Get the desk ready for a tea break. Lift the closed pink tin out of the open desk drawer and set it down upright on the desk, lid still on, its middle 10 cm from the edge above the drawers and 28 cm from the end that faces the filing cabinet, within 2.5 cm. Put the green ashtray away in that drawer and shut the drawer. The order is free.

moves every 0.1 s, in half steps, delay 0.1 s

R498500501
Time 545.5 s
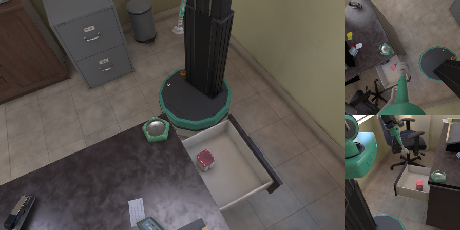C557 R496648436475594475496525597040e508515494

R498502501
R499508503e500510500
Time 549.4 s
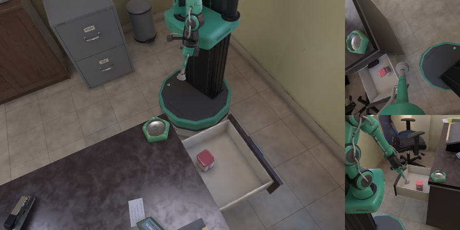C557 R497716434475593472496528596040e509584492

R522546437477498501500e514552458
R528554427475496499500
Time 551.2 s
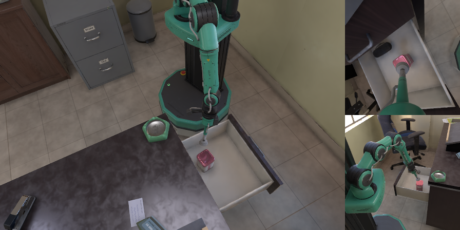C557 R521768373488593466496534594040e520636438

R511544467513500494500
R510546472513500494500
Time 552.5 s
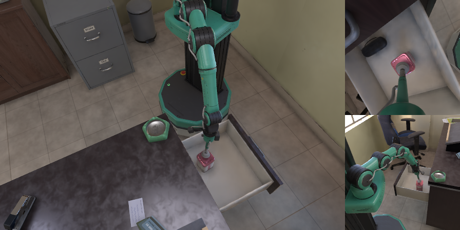C557 R523782365492597477497523597040e519657434

R499496503
hold
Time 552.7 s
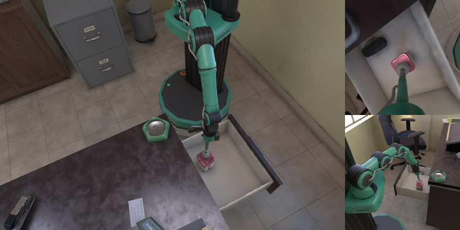C557 R523782365492597477497522597040e519657434

hold
R502510499
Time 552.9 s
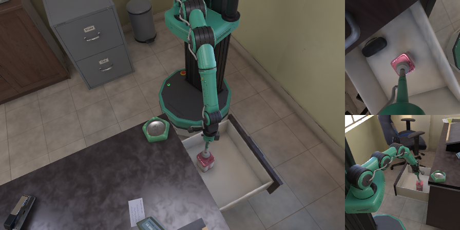C557 R523782365492597477497523597040e519657434

R503522497
R503528497
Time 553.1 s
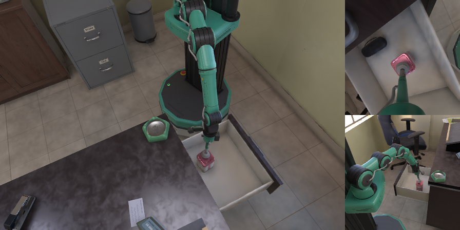C557 R523784364492597477497522597040e519658434

R503526495
R501524496
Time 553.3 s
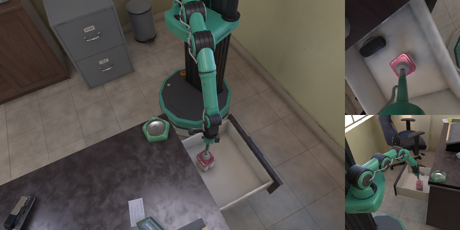C557 R523788363492597477497522597040e519664434

R499518498
R498514501
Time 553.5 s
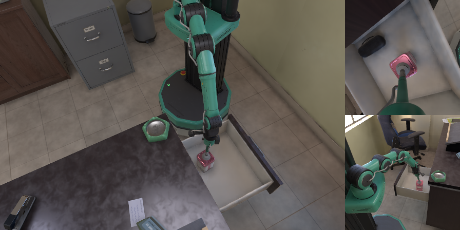C557 R523789363492597477497523597040e519667435

R499510503
hold
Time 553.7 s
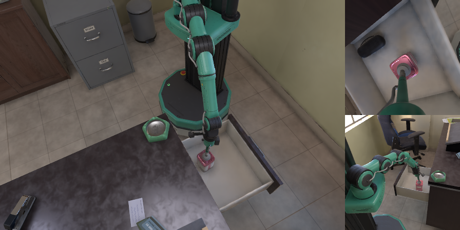C557 R523790362492597477497522597040e519669435

hold
R499502503500500500460
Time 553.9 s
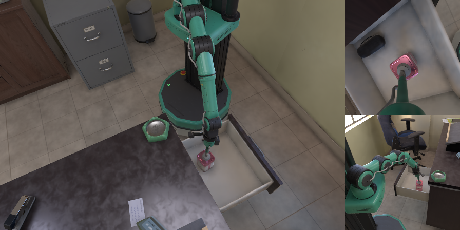C557 R523790362492597477497523597040e519669435

hold
hold
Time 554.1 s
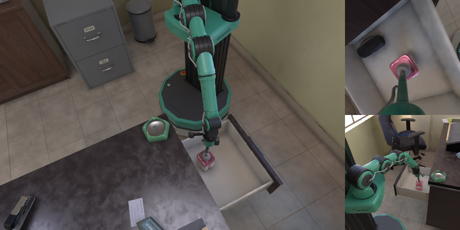C557 R523791362492597478497522597000e519669435

R499500504
hold
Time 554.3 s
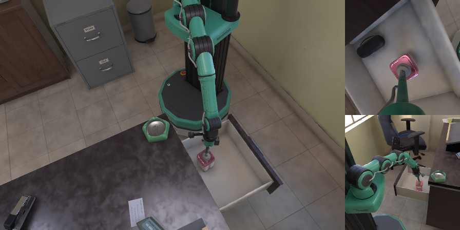C557 R523791363492597478497522598000e519669435

hold
hold
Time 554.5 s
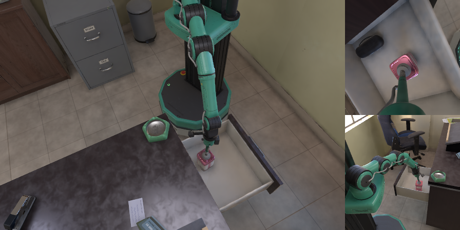C557 R523791364492597478497522598000e519670435

hold
hold
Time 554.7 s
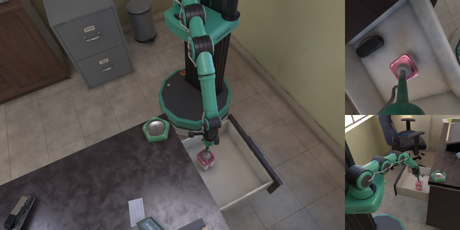C557 R523791363492597478497522598000e519670435

hold
R499500496
R499490496
R499472496496500501500
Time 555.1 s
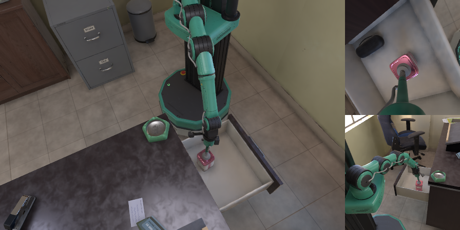C557 R523791363492597478497522598000e519669435

R499446496496498501500
R499422498496498501500
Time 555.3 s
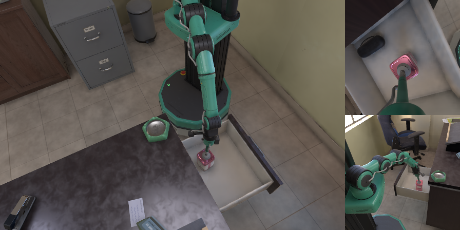C557 R523786363492597477497523597000e519662434

R499406498496498501500
R499394498496498501500
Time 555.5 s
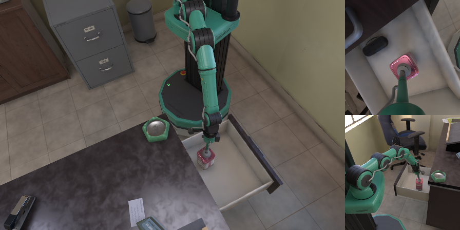C557 R523777363493597476496524597000e519651434

R500392500496498501500
R500392500496498501500
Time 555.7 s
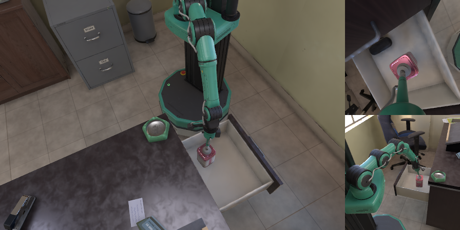C557 R523766363493597475495525597000e519640435

R500392500496498501500
R499390498496498501500
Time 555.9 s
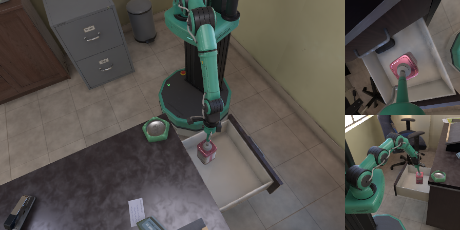C557 R523754363493596474494526596000e518631437

R499390498497498503500
R501390497497496503500
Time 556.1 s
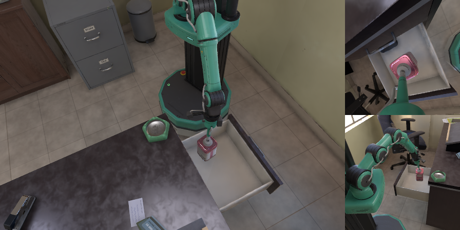C557 R523743363493596473493527596000e518622440

R501390497494496502500
R499392498
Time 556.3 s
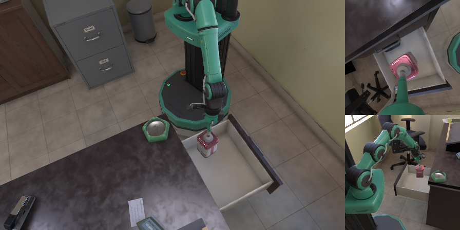C557 R523731363493596472491527596000e517614444

R499390498496498501500
R501390497496498501500
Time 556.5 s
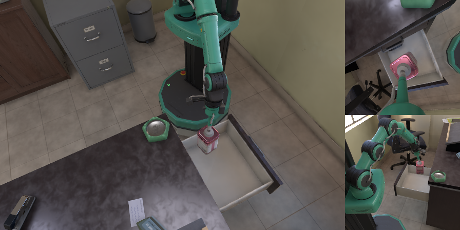C557 R523719363494595471491528595000e516608448

R498390494494498502500
R491392490494496502500
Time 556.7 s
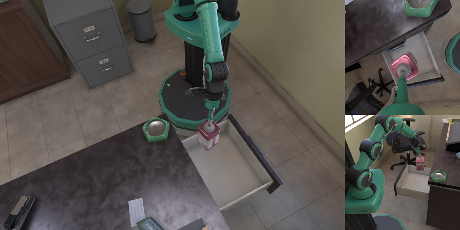C557 R523707363494595470490530595000e516602452

R476400476492496502500
R455416457490494503500
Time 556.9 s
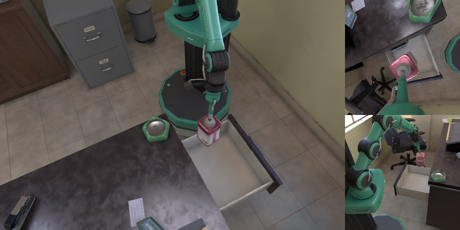C557 R522699363494595469488530595000e515600454

R438446442490494503500
R426472431489494504500
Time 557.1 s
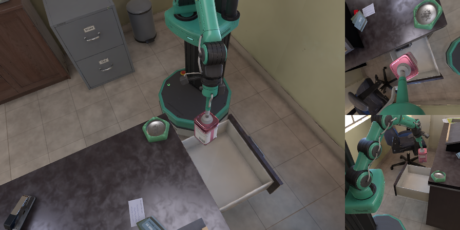C557 R516688357494594466485533593000e511600454

R421490426489494504500
R419498427489494504500
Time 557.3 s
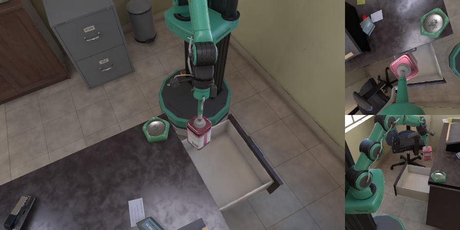C557 R510686352494593463484535592000e509602452

R419504427487494504500
R419506427487494504500
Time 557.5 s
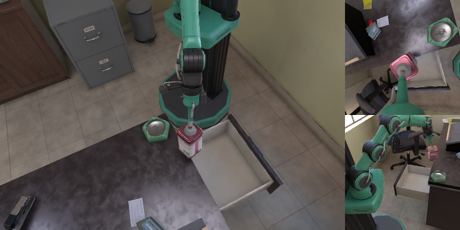C557 R499686343495591460480538590000e503610446

R429518432490494503500
R445536437492496502500
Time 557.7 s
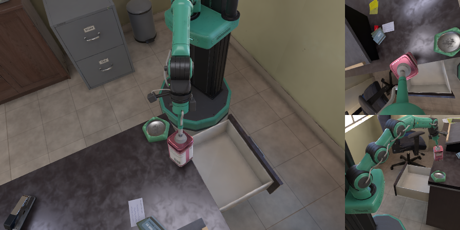C557 R490687335495590457478541588000e499618441

R466548452
R486542469496500501500
